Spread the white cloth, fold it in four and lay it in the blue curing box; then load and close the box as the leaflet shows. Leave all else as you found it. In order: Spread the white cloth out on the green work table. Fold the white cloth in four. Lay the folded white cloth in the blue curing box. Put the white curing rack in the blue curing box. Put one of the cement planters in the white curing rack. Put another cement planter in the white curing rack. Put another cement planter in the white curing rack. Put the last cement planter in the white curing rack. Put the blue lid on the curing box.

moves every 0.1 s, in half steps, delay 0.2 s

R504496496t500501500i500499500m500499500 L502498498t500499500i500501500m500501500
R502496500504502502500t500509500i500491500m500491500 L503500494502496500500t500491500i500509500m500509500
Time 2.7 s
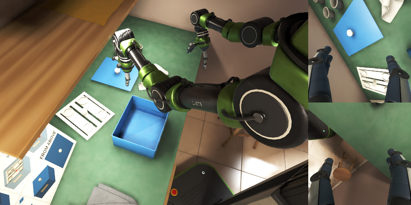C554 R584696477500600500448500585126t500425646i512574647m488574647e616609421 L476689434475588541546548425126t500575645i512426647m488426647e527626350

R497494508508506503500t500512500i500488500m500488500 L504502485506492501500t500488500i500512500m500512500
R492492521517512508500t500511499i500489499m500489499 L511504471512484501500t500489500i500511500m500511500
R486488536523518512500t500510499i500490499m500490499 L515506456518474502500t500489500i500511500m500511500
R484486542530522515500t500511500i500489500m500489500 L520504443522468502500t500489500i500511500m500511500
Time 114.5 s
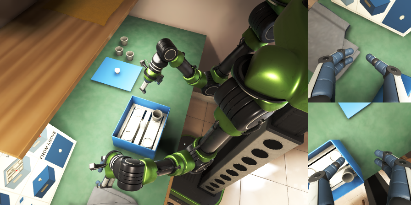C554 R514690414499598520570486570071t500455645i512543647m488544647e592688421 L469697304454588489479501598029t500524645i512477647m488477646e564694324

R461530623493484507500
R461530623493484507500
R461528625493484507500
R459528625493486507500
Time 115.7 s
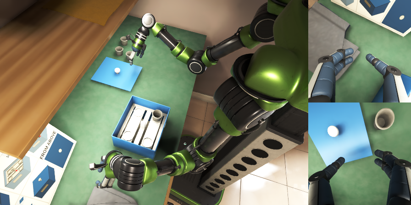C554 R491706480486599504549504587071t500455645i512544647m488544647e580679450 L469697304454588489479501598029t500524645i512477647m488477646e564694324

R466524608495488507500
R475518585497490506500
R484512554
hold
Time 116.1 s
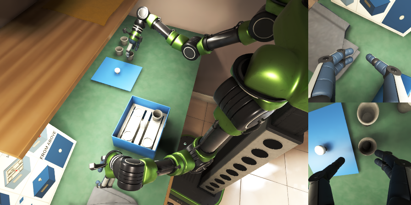C554 R484711500482598498541509591071t500455645i512544647m488544647e571668464 L469697304454588489479501598029t500524645i512477647m488477646e564694324

hold
R502498500
hold
hold
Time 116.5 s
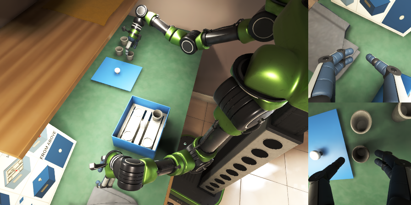C554 R483712505480598498539510592071t500455645i512544647m488544647e568663469 L469697304454588489479501598029t500524645i512477647m488477646e564694324

R502508500
R502520500
R502538500
R500550500t500504500i500496500m500496500
R502550498t500505500i500495500m500495500
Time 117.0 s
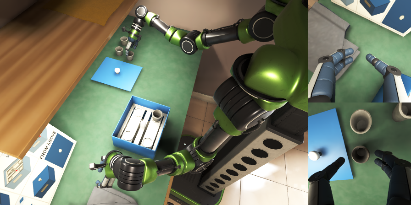C554 R483714505480598498539510592071t500455645i512544647m488544647e568663469 L469697304454588489479501598029t500524645i512477647m488477646e564694324

R502538498498500500500t500505500m500495500
R502520498t500505500i500495500m500495500
R502508500t500505500i500495500m500495500
Rt500505500i500495500m500495500
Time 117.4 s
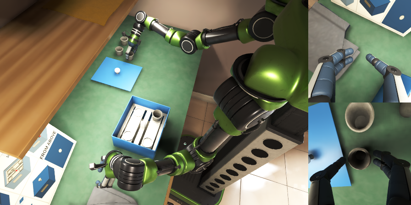C554 R483722505481598498539510592063t500459645i512540647m488540647e568662469 L469697304454588489479501598029t500524645i512477647m488477646e564694324

Rt500505500i500495500m500495500
Rt500505500i500495500m500495500
Rt500505500i500495500m500495500
Rt500501500i500495500m500495500
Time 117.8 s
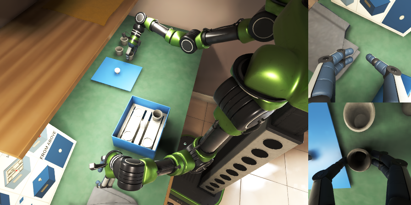C554 R482723505480598497539510592052t500465645i512534647m488534647e568662469 L469697304454588489479501598029t500524645i512477647m488477646e564694324

Rt500499500i500494500m500495500
Ri500499500m500495500
Rm500494500
Rt500504499i500496499m500498499
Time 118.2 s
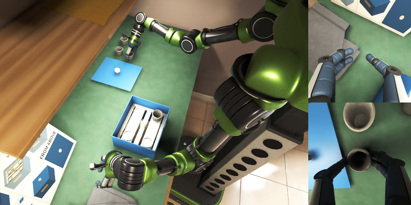C554 R482723505480598497539510592045t500467645i512530647m488529647e568662469 L469697304454588489479501598029t500524645i512477647m488477646e564694324

R502496500t500511498i500491498m500494498
R502490500t500517496i500487497m500490497
R502482500t500517496i500486497m500488497
R502470500i500485496m500487496
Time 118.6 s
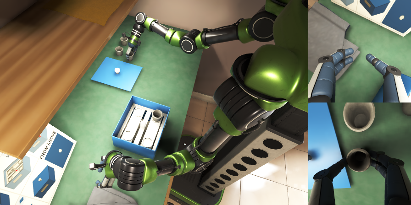C554 R482723505481598497539510592042t500468645i512528647m488527647e568662469 L469697304454588489479501598029t500524645i512477647m488477646e564694324

R502462498t500516496
R502462498
R502470498m500487497
R502482500
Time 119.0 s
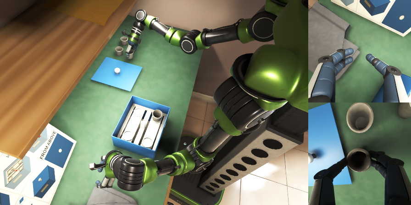C554 R482718505480598497539510592041t500469645i512528647m488527646e568662469 L469697304454588489479501598029t500524645i512477647m488477646e564694324

hold
hold
hold
R502478500
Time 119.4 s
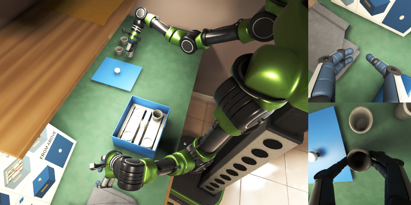C554 R482716505480598497539510592041t500469645i512528647m488527647e568662469 L469697304454588489479501598029t500524645i512477647m488477646e564694324

R502458498
R503430488500498500500
R503418472500496500500
R506426441502492500500
R507446413502490500500
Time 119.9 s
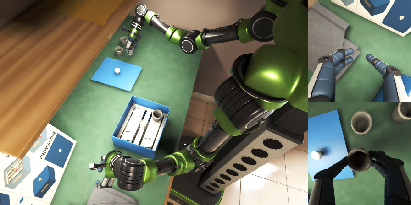C554 R482710505480598497539511592041t500469645i512528647m488527647e568662469 L469697304454588489479501598029t500524645i512477647m488477646e564694324

R510466388500486500500
R509476376500484500500
R510480370500482500500
R510482368500484500500
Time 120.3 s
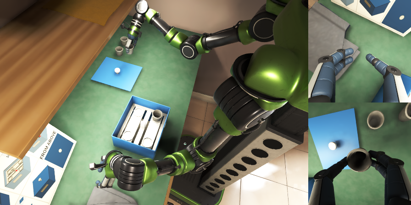C554 R483699492480598497533510594041t500469645i512528647m488527647e569667462 L469697304454588489479501598029t500524645i512477647m488477646e564694324

R510484368500484498500
R510484370498484498500
R510484370498482500500
R510482370498482500500
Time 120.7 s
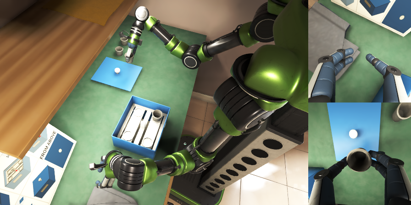C554 R484696468481598496524509597041t500469645i512528647m488527647e571674451 L469697304454588489479501598029t500524645i512477647m488477646e564694324

R510482370500482500500
R510482370500484500500
R510484370500484500500
R510484370498484500500
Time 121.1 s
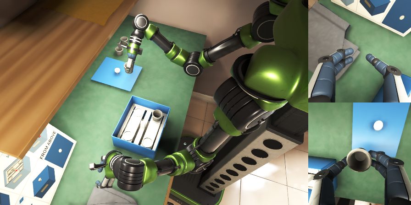C554 R485693445482598493513509599041t500469645i512528647m488527647e572677442 L469697304454588489479501598029t500524645i512477647m488477646e564694324

R508482370498482500500
R510482370500482500500
R510482372500482500500
R510482372500482500500
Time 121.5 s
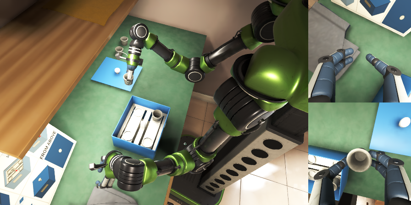C554 R487691422483598492503509600041t500469645i512528647m488527647e572678433 L469697304454588489479501598029t500524645i512477647m488477646e564694324

R510482372498482500500
R510482372498482500500
R510482370498482500500
R510482372500484500500
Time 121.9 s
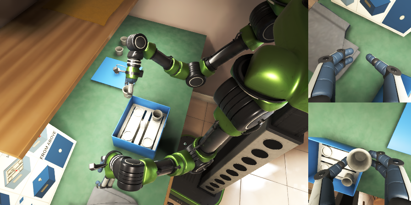C554 R488688399484598490492508599041t500469645i512528647m488527647e570678424 L469697304454588489479501598029t500524645i512477647m488477646e564694324

R511486376500484500500
R509494384500484500500
R509510400498486500500
R507524419498488502500
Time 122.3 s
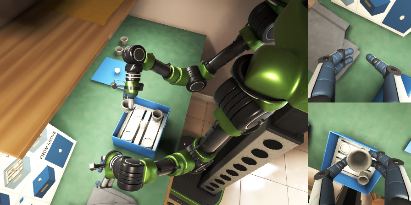C554 R489685376485598489482508598041t500469645i512528647m488527647e568675414 L469697304454588489479501598029t500524645i512477647m488477646e564694324

R507544439498492502500
R505560457
R505578475500496500500
R503586490
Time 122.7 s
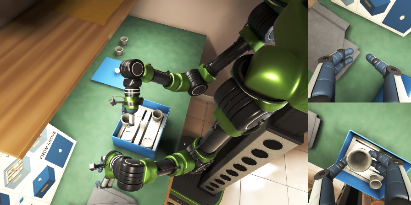C554 R490689360486598488474509596041t500469645i512528647m488527647e568674408 L469697304454588489479501598029t500524645i512477647m488477646e564694324

R504576498
R504558500
R504532502
hold
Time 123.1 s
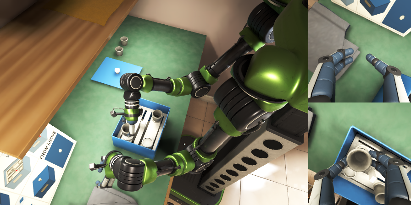C554 R490703357486598488473508596041t500469645i512528647m488527647e571676407 L469697304454588489479501598029t500524645i512477647m488477646e564694324

hold
hold
hold
R502500502498500502500
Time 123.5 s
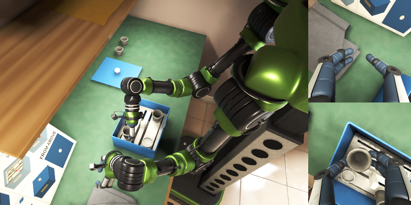C554 R490708357486598487473509596041t500469645i512528647m488527647e572677408 L469697304454588489479501598029t500524645i512477647m488477646e564694324

R500506504
R500512504
R502516504
R502516502
R502512502
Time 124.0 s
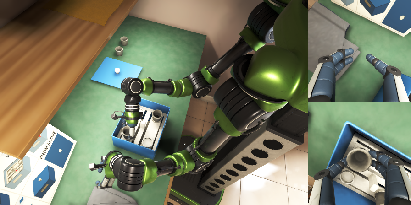C554 R490709357485598487473509596041t500469645i512528647m488527647e573678408 L469697304454588489479501598029t500524645i512477647m488477646e564694324

hold
hold
hold
R504500500t500512497i500489497m500490497
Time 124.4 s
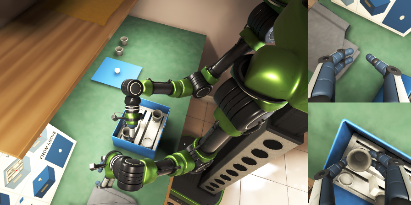C554 R490712358485598487473509596041t500469645i512528647m488527647e573678409 L469697304454588489479501598029t500524645i512477647m488477646e564694324

Rt500504499i500496499m500497499
Rt500499500i500501500m500501500
Rt500498500i500502500m500502500
R502498502t500497500i500503500m500503500
Ri500503500m500503500
Rt500498500
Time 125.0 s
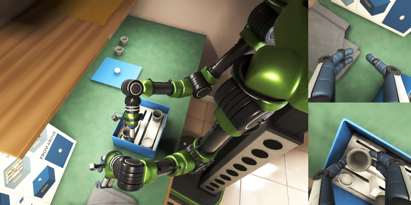C554 R490712357485598487473509596046t500466645i512530647m488529647e574678409 L469697304454588489479501598029t500524645i512477647m488477646e564694324

Rt500499500i500503500m500504500
R502494500t500501500i500502500
R502478500
R502456502t500501501
R502426504500502500500
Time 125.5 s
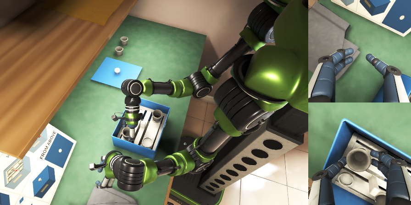C554 R490711358485598487473509596051t500465645i512533647m488533647e574678409 L469697304454588489479501598029t500524645i512477647m488477646e564694324

R501402508t500496500i500504500m500504500
R498402522502506500500t500489500i500510500m500510500
R497416543502510498500t500490500
R491446567504516496500
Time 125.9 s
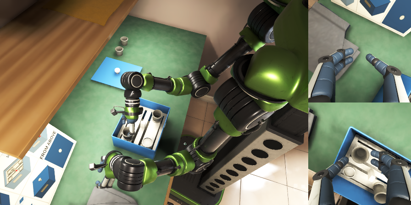C554 R490698358485598487474509596055t500463646i512536647m488536647e571676408 L469697304454588489479501598029t500524645i512477647m488477646e564694324

R488470590506522495500m500503500
R484494608508526495500
R483510621510528497500i500501500
R482516627510530497500
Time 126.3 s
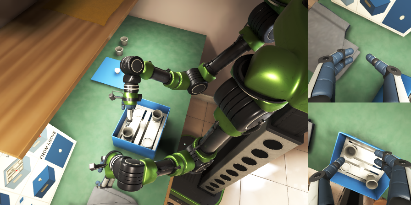C554 R488689371486599491484507598071t500455646i512543647m488543647e568675411 L469697304454588489479501598029t500524645i512477647m488477646e564694324

R482520627510532497500
R482520627510532497500
R480520629510532499500
R480518629510532499500
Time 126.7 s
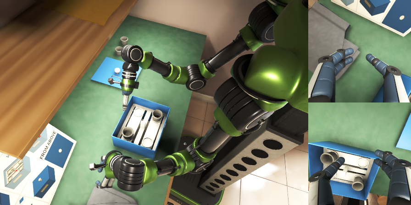C554 R484692393487599498503502600071t500455646i512544647m488544647e568676418 L469697304454588489479501598029t500524645i512477647m488477646e564694324

R480518629512532501500
R480520629512532501500
R480520629512530501500
R480520629510530503500
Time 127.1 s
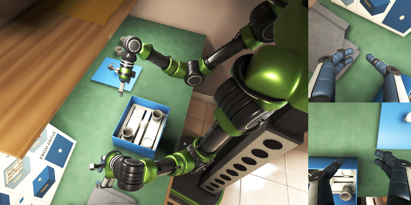C554 R480696416489599507522496597071t500455646i512544647m488544647e569677426 L469697304454588489479501598029t500524645i512477647m488477646e564694324

R480518629510532503500
R482518629510532503500
R482518627511532505500
R482520627513530505500
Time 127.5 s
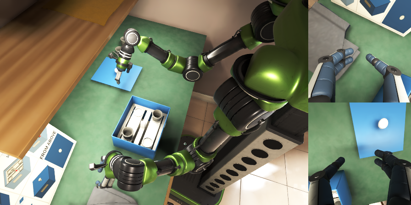C554 R476700439490598515540490591071t500455646i512544647m488544647e568676433 L469697304454588489479501598029t500524645i512477647m488477646e564694324

R480520629513530507500
R480520629513530507500
R482520629511530507500
R482518627511530507500
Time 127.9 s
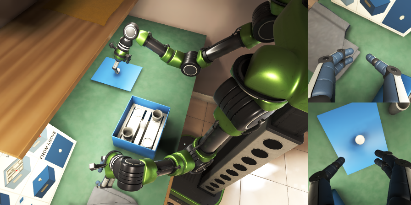C554 R472704462491597523557486581071t500455646i512544647m488544647e567674440 L469697304454588489479501598029t500524645i512477647m488477646e564694324

R480518627511530509500
R480520627513530509500
R480520629513530509500
R480520627511530509500
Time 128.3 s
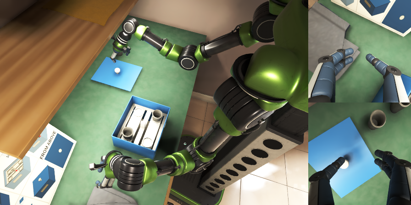C554 R469707484492595531571484568071t500455646i512544647m488544647e565670447 L469697304454588489479501598029t500524645i512477647m488477646e564694324

R481518623511528511500
R485514600509522509500
R490510574509516507500
R494504541
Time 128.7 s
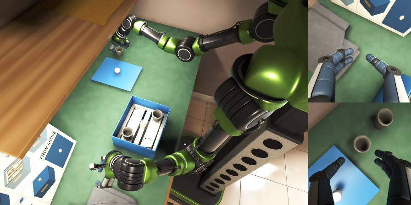C554 R465711507494592538583483553071t500455646i512544647m488544647e561663455 L469697304454588489479501598029t500524645i512477647m488477646e564694324

R500500516502504504500
hold
hold
hold
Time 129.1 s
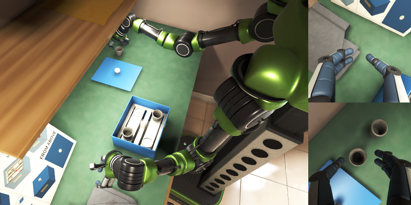C554 R464712514494591541586484548071t500455646i512544647m488544647e559659459 L469697304454588489479501598029t500524645i512477647m488477646e564694324

hold
R502508500
R502520500
R502538500
R500550500t500504500i500496500m500496500
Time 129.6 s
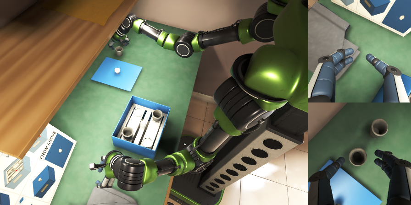C554 R464713514494591541586484548071t500455646i512544647m488544647e559660459 L469697304454588489479501598029t500524645i512477647m488477646e564694324

R500550500t500505500i500495500m500495500
R502538500502500500500t500505500i500495500m500495500
R502522500t500505500i500495500m500495500
Rt500505500i500495500m500495500
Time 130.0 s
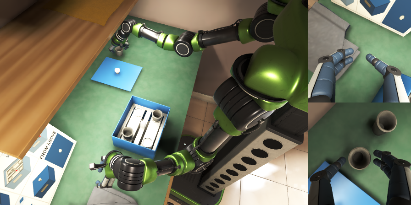C554 R463721514494591541586484548064t500459646i512540647m488540647e558659459 L469697304454588489479501598029t500524645i512477647m488477646e564694324

Rt500505500i500495500m500495500
Rt500505500i500495500m500495500
Rt500505500i500495500m500495500
Rt500505500i500495500m500495500
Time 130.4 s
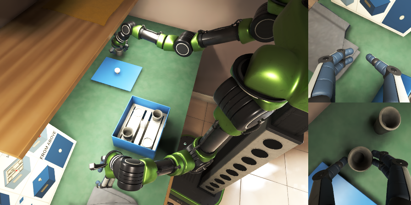C554 R463723514494591542586484548053t500464646i512535647m488535647e558659459 L469697304454588489479501598029t500524645i512477647m488477646e564694324

Rt500505500i500495500m500495500
Rt500501500i500500499m500495500
Rm500495500
Rt500504499i500497499m500498499
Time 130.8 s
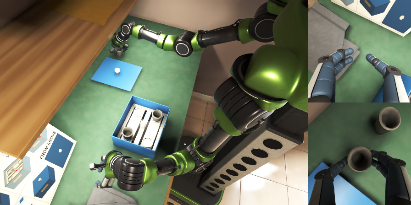C554 R463723514494591542586484548045t500469646i512532647m488529647e558659459 L469697304454588489479501598029t500524645i512477647m488477646e564694324

Rt500511498i500491499m500495499
R504496500t500517495i500487498m500490497
R504490500t500518495i500486497m500488497
R502482500i500485497m500487497
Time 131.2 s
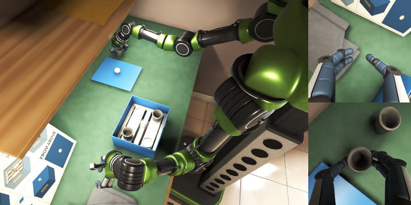C554 R463723514494591542586484548043t500470646i512532646m488528647e558659459 L469697304454588489479501598029t500524645i512477647m488477646e564694324

R502470500
R502462500
R502462500
R504472500
